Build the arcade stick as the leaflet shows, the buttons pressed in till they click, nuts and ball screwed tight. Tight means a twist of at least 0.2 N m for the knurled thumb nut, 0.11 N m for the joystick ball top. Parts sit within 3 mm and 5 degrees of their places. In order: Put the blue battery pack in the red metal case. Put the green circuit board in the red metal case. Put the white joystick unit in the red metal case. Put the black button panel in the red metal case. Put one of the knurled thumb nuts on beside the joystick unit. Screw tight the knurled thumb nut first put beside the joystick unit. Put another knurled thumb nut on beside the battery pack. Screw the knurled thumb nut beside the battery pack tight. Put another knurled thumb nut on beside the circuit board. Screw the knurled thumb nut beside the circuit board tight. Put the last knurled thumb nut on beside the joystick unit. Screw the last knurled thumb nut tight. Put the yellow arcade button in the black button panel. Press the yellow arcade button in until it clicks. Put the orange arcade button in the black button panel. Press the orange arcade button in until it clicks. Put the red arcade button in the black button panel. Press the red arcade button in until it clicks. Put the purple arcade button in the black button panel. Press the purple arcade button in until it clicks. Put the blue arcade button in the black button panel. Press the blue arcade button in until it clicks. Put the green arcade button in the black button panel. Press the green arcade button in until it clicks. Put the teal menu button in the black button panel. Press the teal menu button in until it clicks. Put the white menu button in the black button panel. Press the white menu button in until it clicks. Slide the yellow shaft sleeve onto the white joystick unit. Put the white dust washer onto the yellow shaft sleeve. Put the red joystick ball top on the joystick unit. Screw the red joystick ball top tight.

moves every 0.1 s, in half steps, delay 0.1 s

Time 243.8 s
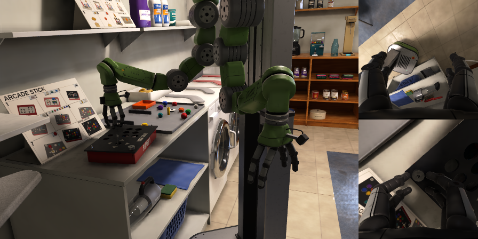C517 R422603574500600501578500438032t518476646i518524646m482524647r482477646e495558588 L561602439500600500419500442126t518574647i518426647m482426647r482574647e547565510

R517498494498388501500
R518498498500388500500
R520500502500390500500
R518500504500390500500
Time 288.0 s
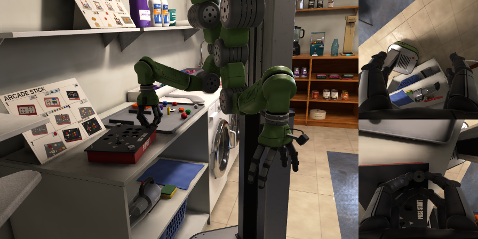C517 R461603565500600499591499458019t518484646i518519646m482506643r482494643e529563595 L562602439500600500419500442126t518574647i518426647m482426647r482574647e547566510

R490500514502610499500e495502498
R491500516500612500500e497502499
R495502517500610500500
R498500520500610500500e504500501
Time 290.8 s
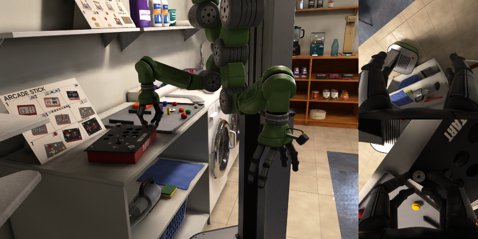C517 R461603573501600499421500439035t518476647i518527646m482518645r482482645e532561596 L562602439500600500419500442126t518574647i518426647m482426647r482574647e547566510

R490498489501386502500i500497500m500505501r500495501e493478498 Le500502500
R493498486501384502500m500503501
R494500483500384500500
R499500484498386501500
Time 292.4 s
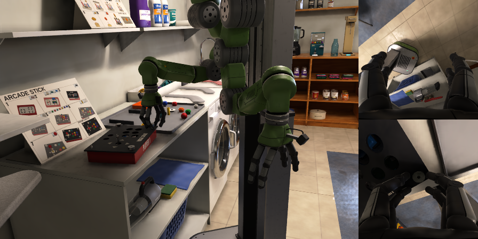C517 R467603567500600499553500585032t518476647i518524647m482524647r482476647e536550599 L562602439500600500419500442126t518574647i518426647m482426647r482574647e547566510

R508500516500388500500e512504504
R505500515500408500500e510502503
R501500510500434500500e504502501
R499500504500464500500
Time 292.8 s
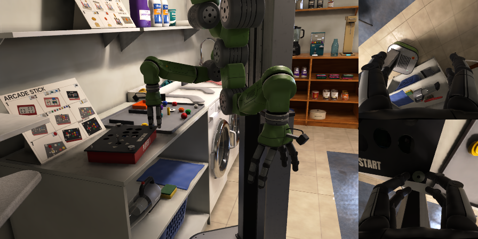C517 R468603569500600500487501599032t518476647i518524647m482524647r482476647e538551599 L562602439500600500419500442126t518574647i518426647m482426647r482574647e547566510

hold
R501500502500498500500
hold
R500498500
R500498500
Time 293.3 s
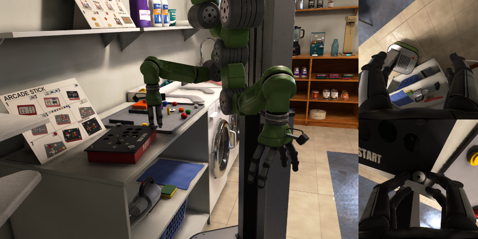C517 R468603570500600500481501598032t518476647i518524647m482524647r482476647e538551599 L562602439500600500419500442126t518574647i518426647m482426647r482574647e547566510

R501496504
R502496506
R501496504
hold
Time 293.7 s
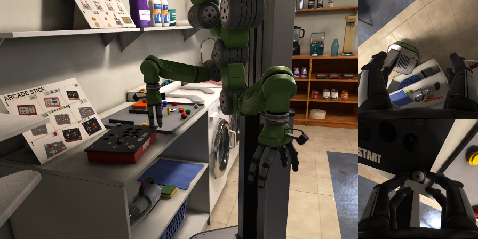C517 R468602570500600500482501598032t518476647i518524647m482524647r482476647e538551599 L562602439500600500419500442126t518574647i518426647m482426647r482574647e547566510

hold
hold
R502500499500502500500t500507500i500495500m500494500r500507500
R502500499500506500500t500512500i500489500m500488500r500512500
R501500497500516500500t500504499i500495499m500495499r500505499
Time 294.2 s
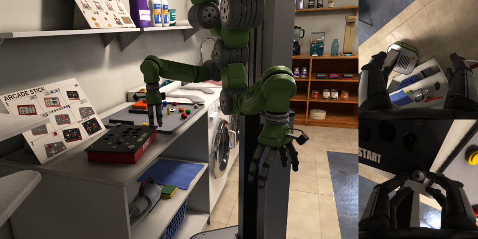C517 R468602570500600500484501599023t518481648i518520647m482518647r482481647e539551599 L562602439500600500419500442126t518574647i518426647m482426647r482574647e547566510

R501500496500532500500t500509496i500488496m500488495r500512495
R499500492500566500500t500516492i500478490m500481490r500520490
R495500487500596500500t500520491i500473487m500477488r500523488
R493498486500612500500m500485492r500515492
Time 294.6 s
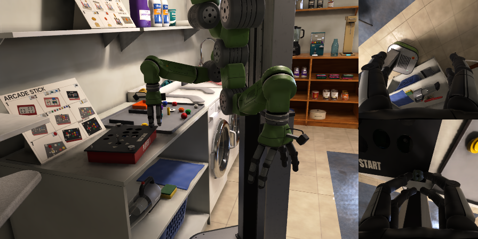C517 R468602568500600499520500598019t518482646i518517646m482506642r482494642e537553599 L562602439500600500419500442126t518574647i518426647m482426647r482574647e547566510

R491498486500614500500t500521491i500473487m500485493r500515492
R488498489500614500500m500485493
R485498493500614500500
R483498495500614500500
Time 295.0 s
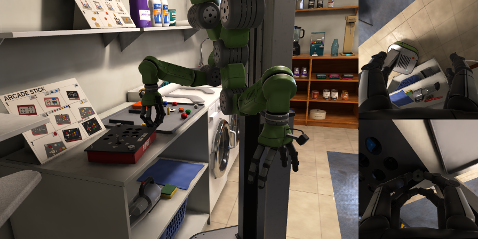C517 R466603565500600499587500550018t518483646i518517646m482505642r482494642e533558597 L562602439500600500419500442126t518574647i518426647m482426647r482574647e547566510

R483498500500614500500
R482498504499612498500
R484498508499612498500
R484500510502612499500
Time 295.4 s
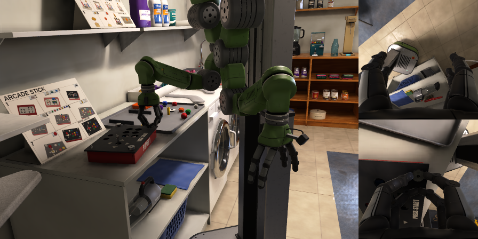C517 R462602565500600499595499467018t518483646i518518646m482505642r482494642e529562595 L562602439500600500419500442126t518574647i518426647m482426647r482574647e547566510

R488500513502614499500e490504495
R491498516500614500500e497496499
R493498517500614500500e500496500
R498498518500614500500
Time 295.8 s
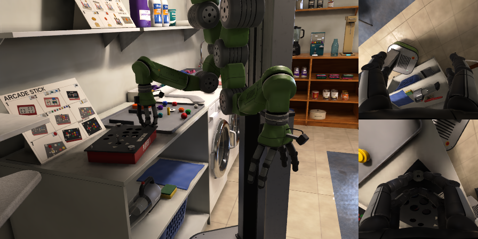C517 R459603568500600499537499407018t518484646i518518646m482505642r482494642e528563595 L562602439500600500419500442126t518574647i518426647m482426647r482574647e547566510

R500500519499614498500e504502501
R504500518499612498500t501519491i499471486e507498502
R508498516502612499500e510500503
R512498515502614499500e514500504
